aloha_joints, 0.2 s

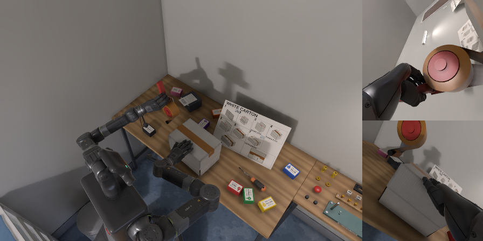R joints 76 2 -103 108 10 -91 99, 419 135 938, 41 11 -90, 87 23 43, 30, tips 55 104 75, 26 143 97, 4 153 102, -18 144 98, -40 124 84. L joints -1 57 9 111 0 12 -4, 523 388 1160, 98 17 9, -10 86 -51, 15, tips 4 -26 124, 22 -54 123, 4 -59 123, -13 -61 122, -28 -63 110. Torso joints 325. Base. Camera -23 -523 2273, 36 51 -78, 79 -61 -3
[-0.013, 0.993, 0.155, 1.935, 0.005, 0.202, -0.076, 0.16, 0.004, -0.026, 0.124, 0.022, -0.054, 0.123, 0.004, -0.059, 0.123, -0.013, -0.061, 0.122, -0.028, -0.063, 0.110, 1.331, 0.035, -1.795, 1.892, 0.167, -1.582, 1.726, 0.31, 0.055, 0.104, 0.075, 0.026, 0.143, 0.097, 0.004, 0.153, 0.102, -0.018, 0.144, 0.098, -0.040, 0.124, 0.084, 0.325, 0.000, 0.000, 0.000]

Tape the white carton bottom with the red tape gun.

[-0.010, 0.996, 0.154, 1.938, 0.006, 0.197, -0.075, 0.01, 0.010, -0.060, 0.112, 0.020, -0.050, 0.122, 0.004, -0.059, 0.123, -0.012, -0.053, 0.119, -0.026, -0.057, 0.109, 1.327, 0.039, -1.789, 1.884, 0.196, -1.564, 1.715, 0.15, 0.055, 0.104, 0.075, 0.026, 0.142, 0.098, 0.005, 0.146, 0.110, -0.017, 0.141, 0.101, -0.040, 0.124, 0.084, 0.324, 0.000, 0.000, -0.001]
